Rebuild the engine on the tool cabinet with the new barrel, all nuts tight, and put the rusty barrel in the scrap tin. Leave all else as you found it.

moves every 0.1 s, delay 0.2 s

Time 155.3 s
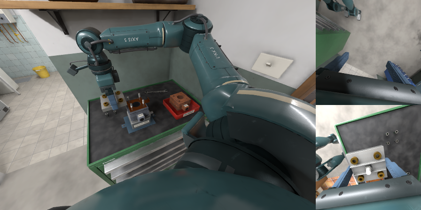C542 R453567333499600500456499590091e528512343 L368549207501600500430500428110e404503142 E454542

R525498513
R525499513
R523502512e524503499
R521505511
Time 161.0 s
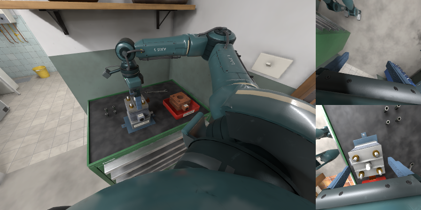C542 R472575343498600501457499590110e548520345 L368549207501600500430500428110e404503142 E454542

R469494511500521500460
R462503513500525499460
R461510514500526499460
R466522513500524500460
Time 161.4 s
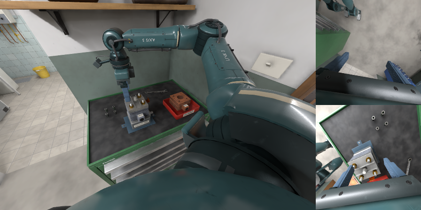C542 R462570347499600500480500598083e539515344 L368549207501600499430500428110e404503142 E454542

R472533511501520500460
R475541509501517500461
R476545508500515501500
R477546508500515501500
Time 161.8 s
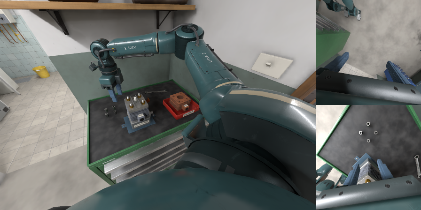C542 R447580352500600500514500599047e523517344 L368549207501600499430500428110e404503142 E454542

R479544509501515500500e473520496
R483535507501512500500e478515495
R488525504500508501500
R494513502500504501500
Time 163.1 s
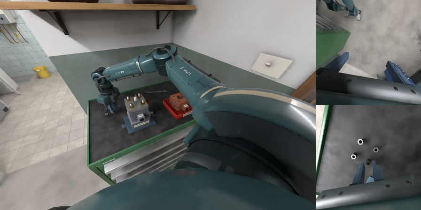C542 R435607356499600500540500592022e506531342 L368549207501600500430500428110e404503142 E454542

hold
hold
R500499500500500500478
hold
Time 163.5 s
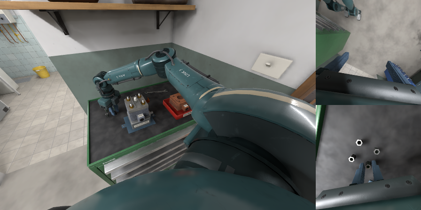C542 R435611356499600501539500592022e506533342 L368549207501600499430500428110e404503142 E454542

hold
hold
hold
hold
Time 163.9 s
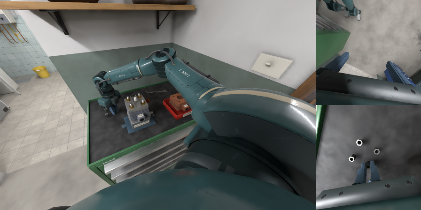C542 R435611356499600501539500592012e506533342 L368549207501600499430500428110e404503142 E454542

R501488499500498500500
R503474499500494500500
R508461497500483500500
R513454495499472499500
R517449494499465499500
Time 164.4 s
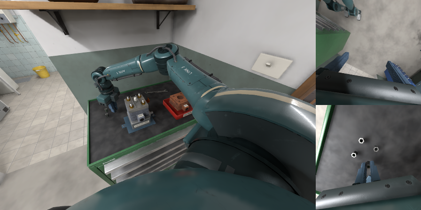C542 R436603356499600501533499595012e508530343 L368549207501600499430500428110e404503142 E454542

R518448494499462499500
R519448493500460500500e523477500
R520449493500458500500e522478499
R523455492500453499500
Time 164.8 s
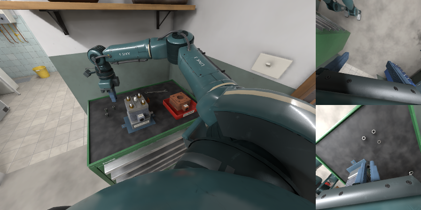C542 R445578353499600500473499596012e519518344 L368549207501600500430500428110e404503141 E454542

R526466491499448499500
R527481491499445499500
R526492491500445500500
R526499491500444500500e525506502
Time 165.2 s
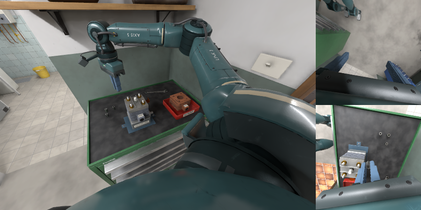C542 R454564350499600500420499560012e527514344 L368549207501600500430500428110e404503142 E454542

R527500490499444499500e525506501
R527500490499445499500e525506500
R526500491500445500500e525506499
R526500491500444500500
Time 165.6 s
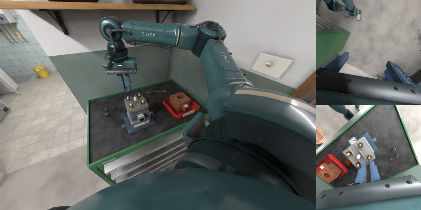C542 R466563345499600500402499482012e539517345 L368549207501600500430500428110e404503142 E454542

R526500491500445499500
R524504491500450499500
R520507493499458500500
R513512496499473500500
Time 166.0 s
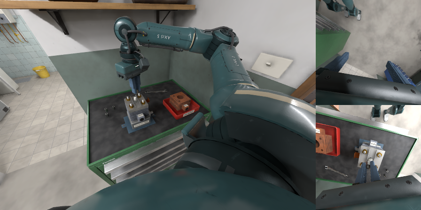C542 R477563341499600501446500416012e550520344 L368549207501600500430500428110e404503142 E454542

R506514498500487500500e506504499
R501511499e502499499
Re499500500
R500500500
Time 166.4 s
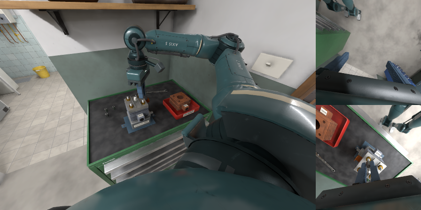C542 R482568340499600500477500403012e556524344 L368549207501600499430500428110e404503142 E454542

hold
hold
hold
R500504500
R500508499
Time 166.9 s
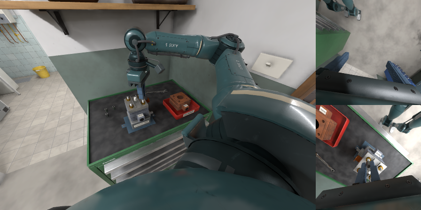C542 R482568340499600500477500403012e556524344 L368549207501600499430500428110e404503142 E454542

R500510499
R500509500
R500506500
hold
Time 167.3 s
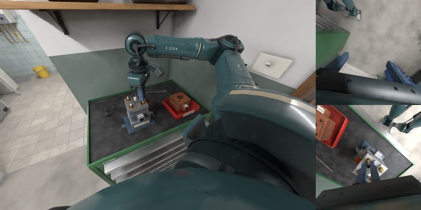C542 R482572340499600500477500403012e556525344 L368549207501600500430500428110e404503142 E454542

hold
R500500500
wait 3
R500501500500524500505
R500501500500548500500
R500501500500558500500
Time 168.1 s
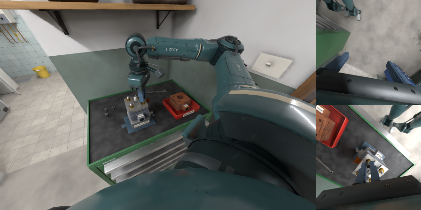C542 R482572340499600500477500403012e556526344 L368549207501600500430500428110e404503142 E454542

R500501500500559500500e500495499
R500501500500559500500
R500501500500559500500
R500501500500560500500
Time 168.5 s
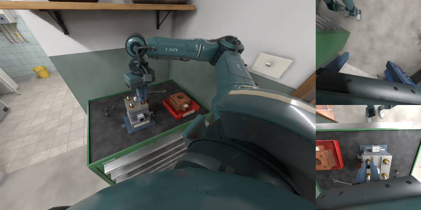C542 R482572340499600500415499447012e556525344 L368549207501600500430500428110e404503142 E454542

R500501500500560500500e500496499
R500501500500559500500
R500501500500559500500
R500501500500559500500
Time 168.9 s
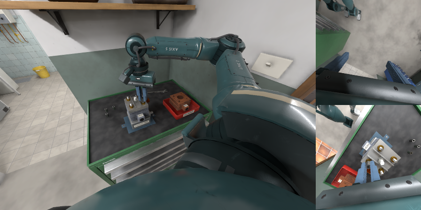C542 R482572340499600500405499532012e556524344 L368549207501600500430500428110e404503142 E454542

R500502500500559500500e500496499
R500502500500559500500
R500502500500559500500
R500502500500559500500
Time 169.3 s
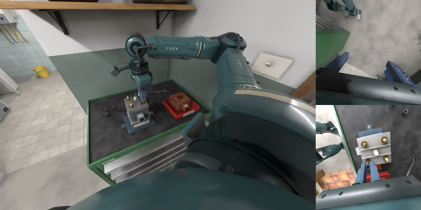C542 R482572340499600500463499593012e557523343 L368549207501600500430500428110e404503142 E454542

R500502500500559500500
R500502500500559500500e500495499
R500502500500559500500
R500502500500559500500
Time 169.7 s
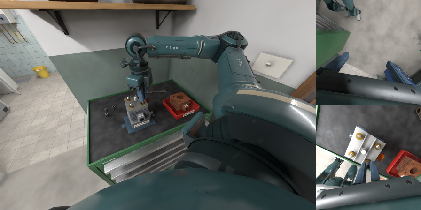C542 R482572340499600500548500588012e557522343 L368549207501600500430500428110e404503142 E454542

R500502500500559500500
R500502500500559500500e499496499
R500502500500559500500
R500502500500559500500
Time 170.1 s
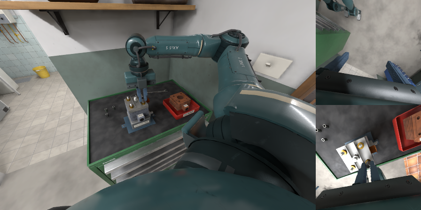C542 R482573340499600500598501519012e557521343 L368549207501600499430500428110e404503142 E454542

R500502500500559500500
R500502500500559500500e499496499
R500502500500551500510
R500502500500510500508
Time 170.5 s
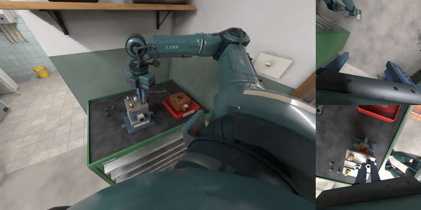C542 R482573340499600500577501436012e557520343 L368549207501600500430500428110e404503142 E454542

R500500500500466500500
R500499500500444500500e500501500
R500499500500440500500
R500499500500440500500
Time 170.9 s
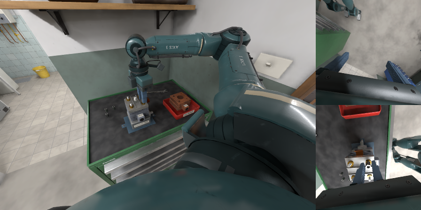C542 R482573340499600500565501424020e557520343 L368549207501600499430500428110e404503142 E454542

R500500500500440500500e500503501
R500501500500439500500
R500500500500439500500
R500500500500440500500e500501500
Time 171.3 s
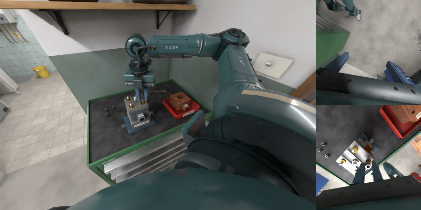C542 R482573340499600500600501503020e557521343 L368549207501600500430500428110e404503142 E454542

R500500501500440500500
R500500500500440500500
R500500500500440500500
R500500500500440500500e500500500
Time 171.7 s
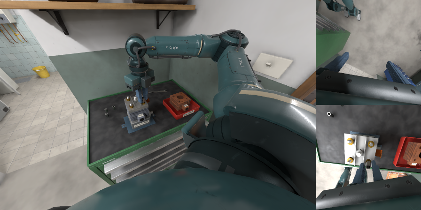C542 R482573340499600500560500580020e557522343 L368549207501600500430500428110e404503142 E454542

R500500500500440500500
R500499500500440500500
R500500500499440500500
R500500500499440500500e500500500
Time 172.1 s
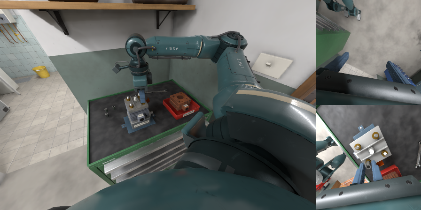C542 R482573340499600501475499597020e557523343 L368549207501600500430500428110e404503142 E454542

R500500500500440500500
R500500500500440500500
R500501500500440500500
R500500500500439500500
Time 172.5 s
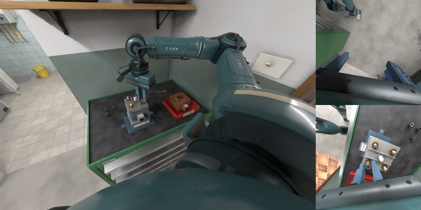C542 R482573340499600500409499541020e557524343 L368549207501600499430500428110e404503142 E454542

R500500500500443500500e500500500
R500500500500464500500
hold
hold
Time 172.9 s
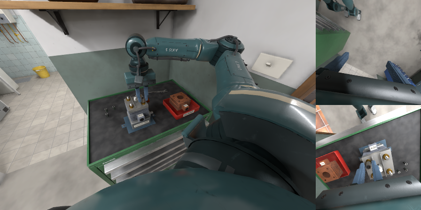C542 R482573340499600500410499457020e556525344 L368549207501600499430500428110e404503142 E454542

R500500500500500500500
hold
R500500500500504500489
R500500500500525500500
R500500500500547500500
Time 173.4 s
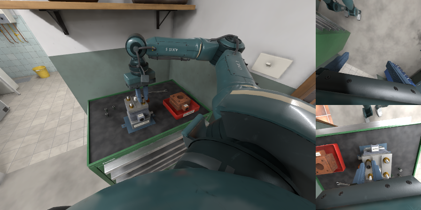C542 R482573340499600500416499446020e556525344 L368549207501600500430500428110e404503142 E454542

R500500500500558500500
R500500500500560500500e500495499
R500500500500561500494
R500500500500560500500
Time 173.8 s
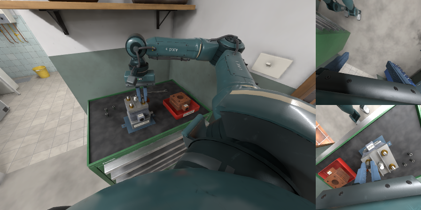C542 R482573340499600500400499501014e556525344 L368549207501600499430500428110e404503142 E454542

R500500500500560500500
R500500500500560500500e500496499
R500500500500560500500
R500500500500560500500
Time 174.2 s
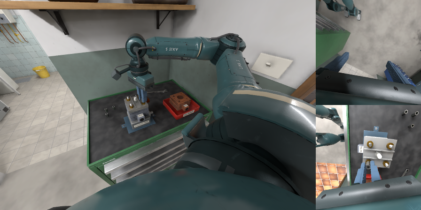C542 R482573340499600500439499579014e557524344 L368549207501600499430500428110e404503142 E454542

R500500500500560500500
R500500500500561499500e500494499
R500500500500561499500
R500500500500560500500
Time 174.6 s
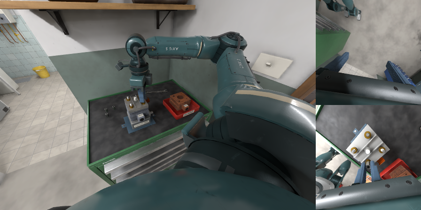C542 R482573340499600500523500597014e557523343 L368549207501600500430500428110e404503142 E454542

R500500500500560500500
R500500500500560500500e500496499
R500500500500561500500
R500500500500561500500
